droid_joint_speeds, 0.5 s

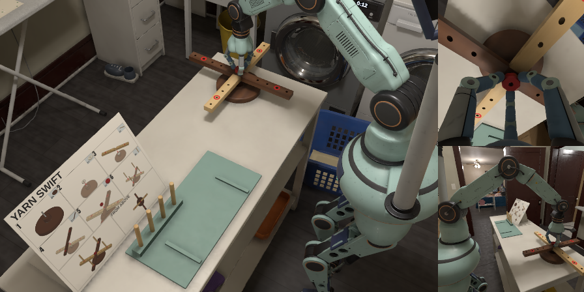R joints 28 46 79 4 50 155, 514 -286 102, 0 0 -100, -99 10 0, 30, tips 0 -22 147, 19 12 147, -22 11 147. Torso joints 295. Base. Camera 160 992 1182, 21 -62 -76, -95 -32 0

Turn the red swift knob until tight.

[0.00, 0.00, 0.00, 0.00, -0.01, -1.95, 0.70, 0.000, -0.014, 0.001, 0.010, 0.006, 0.000, -0.005, 0.005, 0.000, 0.000, 0.000, 0.000, 0.000]
